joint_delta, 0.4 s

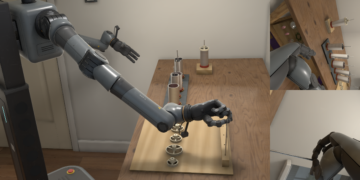R joints -4 72 -35 37 -67 -48 105, 358 -910 180, -5 -100 -1, 94 -6 33, 0, tips 17 37 107, 24 50 109, 6 44 69, -13 40 61. L joints 42 34 -49 38 -43 67 -161, 633 95 137, -33 -94 3, -68 26 69, 96, tips 17 13 122, 29 -106 123, 6 -107 125, -18 -107 121. Torso joints 680. Base. Camera -513 -1656 821, 50 76 -41, 81 -58 -8

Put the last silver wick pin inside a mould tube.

R328602618777642431347500t501504498i500496497m500500498r500501499 B500500500
